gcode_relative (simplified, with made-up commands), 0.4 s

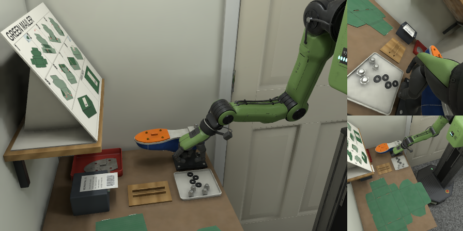R 444 -264 839, -2 -10 -99, 98 -18 0, 19, tips 17 23 107, 17 70 107, 6 44 74, -10 40 66. Base. Camera 776 566 1494, -28 -84 -46, -95 31 0

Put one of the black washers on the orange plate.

G91 G1 X0.2 Y-0.8 Z-27.8 A0.0 B0.2 C0.6 S18.9
